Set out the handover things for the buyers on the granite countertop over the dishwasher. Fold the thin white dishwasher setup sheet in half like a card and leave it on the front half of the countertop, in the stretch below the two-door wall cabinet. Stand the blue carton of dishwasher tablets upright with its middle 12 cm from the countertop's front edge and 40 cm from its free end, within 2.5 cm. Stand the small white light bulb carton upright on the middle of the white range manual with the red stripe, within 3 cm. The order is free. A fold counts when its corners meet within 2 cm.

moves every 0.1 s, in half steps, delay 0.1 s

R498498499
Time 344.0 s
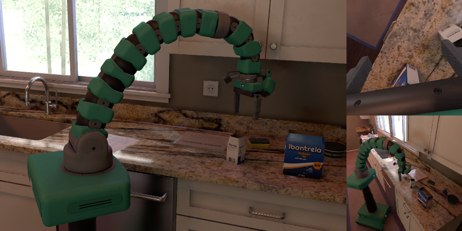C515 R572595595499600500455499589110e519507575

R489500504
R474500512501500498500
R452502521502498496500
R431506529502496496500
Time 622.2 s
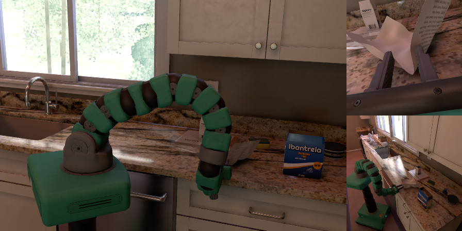C515 R555648614531501595595497469034e541589539

hold
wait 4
R495496482498500499536
R490492464496500498500
R486490451494500499500
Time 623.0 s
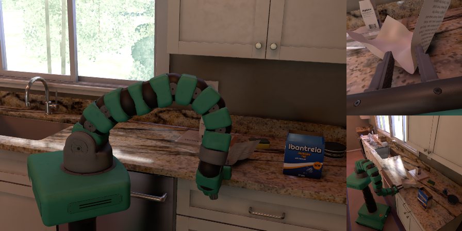C515 R555648612531502595595496469039e540587536

R484490446492500498500
R486492451494498499500e489476468
R489492464496498500500
R493496481
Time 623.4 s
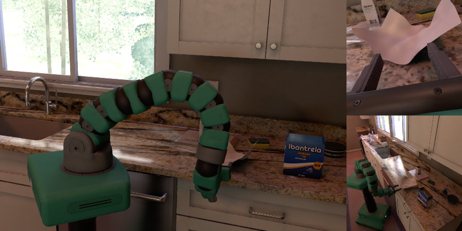C515 R552646602531506595595494470070e538583529

R497496492498500499500
hold
hold
hold
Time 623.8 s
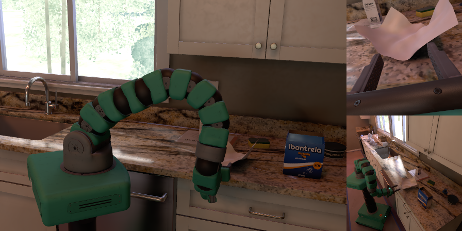C515 R551646600530507595595493470070e537582528

hold
R500494496495500496510
R503488495491498491500
R504480491485496486500
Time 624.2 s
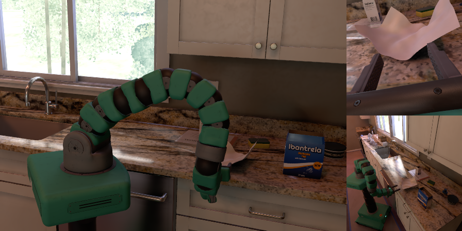C515 R552646599531508595595491470075e537581528

R506476487480494482500
R507470486475492477500
R508466484474492476500
R508466484472492475500
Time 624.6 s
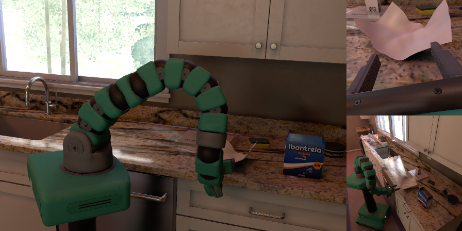C515 R553640596528520594594472478080e534565530

R510466483472494475500
R509470486475494477500e475440530
R509472486479494479500e476450531
R507480490483496485500e482464520
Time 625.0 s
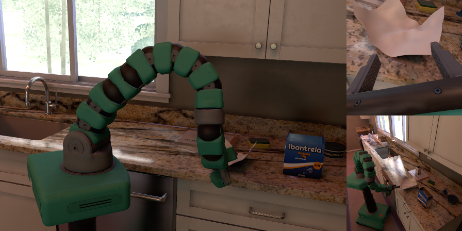C515 R555634592528533590588453490080e529551536

R503484493487496485500e486474511
R502490496488488470500e493488514
R500496500483480452500
R497500501480472435500
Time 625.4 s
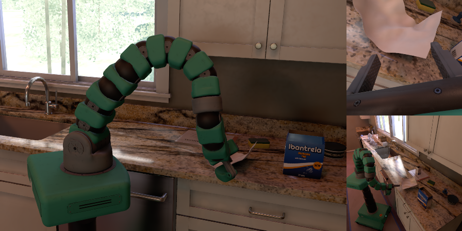C515 R556632591528538588577437502080e526547540

R497498501477468423500
R499498502474466416500e494512541
R498498504473464414500
R497498501472462411500
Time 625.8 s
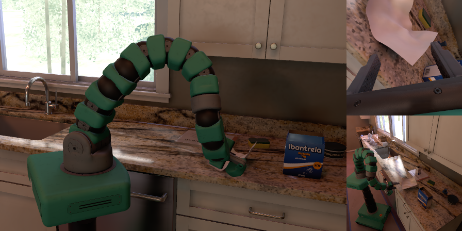C515 R556632591529539588526409532080e525549548

R498498499474462412500
R497498501474464412500e492514521
R500496500477466418500e501502498
R500498500479472432500
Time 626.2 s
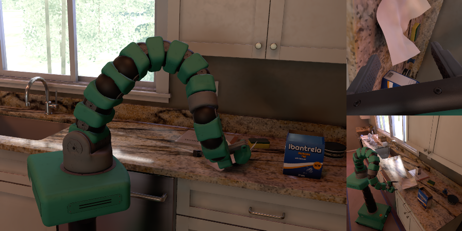C515 R556632591529538588456424548080e523551552

R501498498483480447500e498500499
R507494503486488469500e503486495
R519492502487498485500e501478498
R530488508483502490500
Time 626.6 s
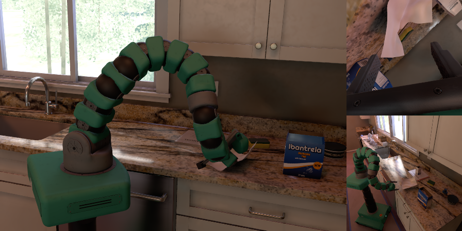C515 R557632591530540587428449548080e523549552

R540486508477502487500
R548482512474504485500
R554482513468506483500
R556480513468506483500
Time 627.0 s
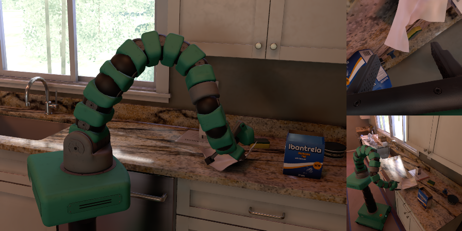C515 R566629593536551578425465557080e520541560

R557478514468504483500
R557478512467506482500
R555478511467506482500
R557478512467506480500
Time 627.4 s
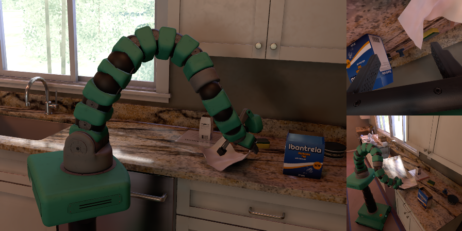C515 R577626595543561566424486563080e518536568

R556482513468506483500
R550494515468506489500
R548508516467506495500
R540526519471506506500
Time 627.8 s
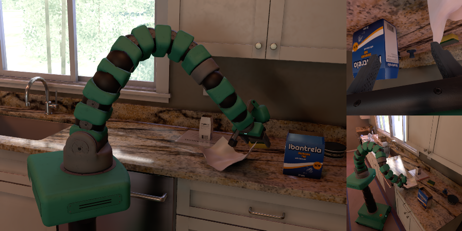C515 R591624598552572547425512565080e516533580

R531538519474508512500
R526540515478508514500
R521538517481506513500
R515530510484504510500
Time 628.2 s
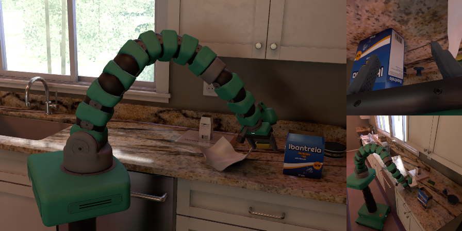C515 R597631602547583532426517565080e521536584

R510520507490504506500
R505508503496504503500
R500504500499502502500
hold
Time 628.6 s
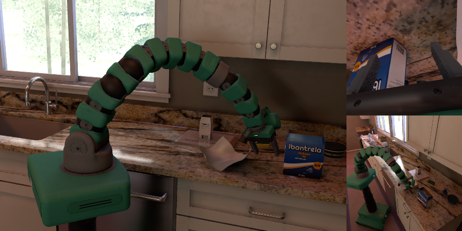C515 R600636603542588523426518565080e524541586

R500498500
R498500504
R489506510
R479510516
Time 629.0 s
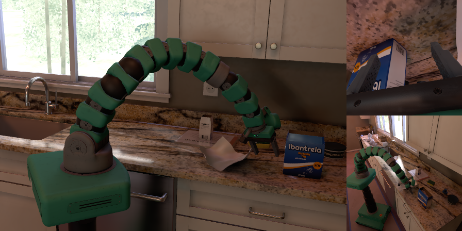C515 R599636604542588523426518565080e524541587

R471502524499500497500
R465492527497500496500
R463478531495500496500
R466472530494500495500
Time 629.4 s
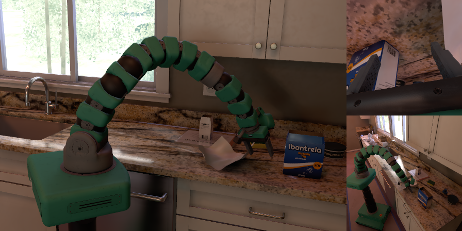C515 R593637609544587523427520565080e516540595

R464472529494500495500
R461478530495500497500
R462480533495500497500
R461482535495500496500e443500544
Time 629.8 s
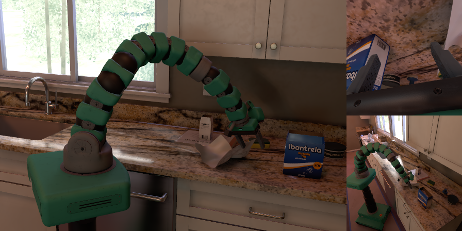C515 R586632615547586520428525565080e506537603

R462484533495500496500e446496538
R463486531495500496500e455494534
R467490526495500497500e462494528
R472492522495500497500
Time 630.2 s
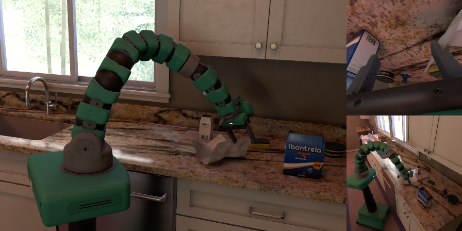C515 R578629622550585517429529564080e496536611

R482496514
R493496505
R498496499500500500500
hold
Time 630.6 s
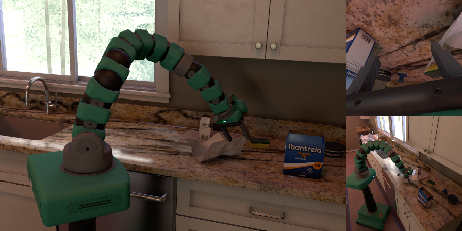C515 R575628625551585515429531563080e493536613

R500498500
hold
hold
hold
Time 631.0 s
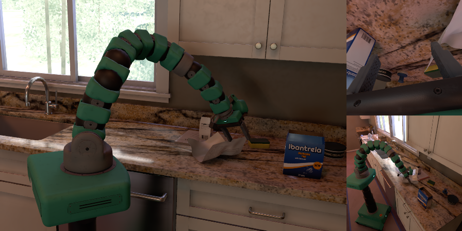C515 R575628625551585515429531563080e493536613

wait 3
R507486490503500504460
R515474483505500507460
R515454487512500512461
R502440501516502519500
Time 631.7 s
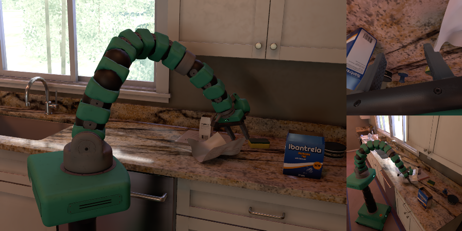C515 R577625623548586518428527564040e497532608

R470452526510506525500
R442474556504512529500
R427498574497516530500
R425508573493516528500
